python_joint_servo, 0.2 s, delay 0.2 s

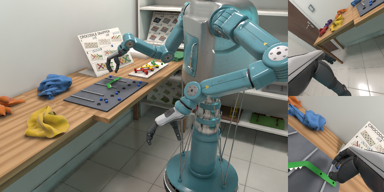R joints 25 22 -14 108 -3 -95 53, 517 -309 82, 3 3 -100, 77 -63 1, 24, tips 15 28 124, 24 67 125, 7 67 125. L joints -41 75 8 124 23 -38 56, 348 400 27, 0 0 -100, -100 0 0, 96, tips 15 12 123, 21 -106 124, 4 -106 125. Torso joints 309. Base. Camera 540 1181 569, -13 -90 -41, -99 14 0
right.servo_j([0.433, 0.378, -0.252, 1.886, -0.057, -1.662, 0.925])
right.gripper.move(0.024)
right.move_thumb(0.015, 0.028, 0.124)
right.move_index(0.024, 0.067, 0.125)
right.move_middle(0.007, 0.067, 0.125)
left.servo_j([-0.708, 1.305, 0.148, 2.166, 0.393, -0.659, 0.982])
left.gripper.move(0.096)
left.move_thumb(0.015, 0.012, 0.123)
left.move_index(0.021, -0.106, 0.124)
left.move_middle(0.004, -0.106, 0.125)
torso.move(0.309)
base.move(0.000, 0.000, 0.000)

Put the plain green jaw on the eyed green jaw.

right.servo_j([0.491, 0.318, -0.364, 1.766, -0.107, -1.626, 0.950])
right.gripper.move(0.027)
right.move_thumb(0.015, 0.026, 0.125)
right.move_index(0.024, 0.068, 0.126)
right.move_middle(0.007, 0.068, 0.126)
left.servo_j([-0.706, 1.304, 0.143, 2.164, 0.392, -0.657, 0.982])
